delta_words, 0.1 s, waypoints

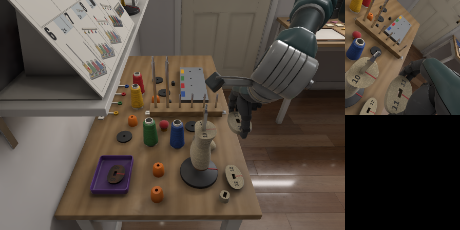R 163 358 413, 5 100 1, -2 -1 100, 72, tips 15 3 124, 24 91 126, 6 90 125, -10 42 58, -22 41 53. Base. Camera 591, 0 63 77, 100 1 0

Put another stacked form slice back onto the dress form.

R left 15 up 29 away 7 cw 1 close 14t501506501i500498500m500498500r500500500l500500500 B500500500
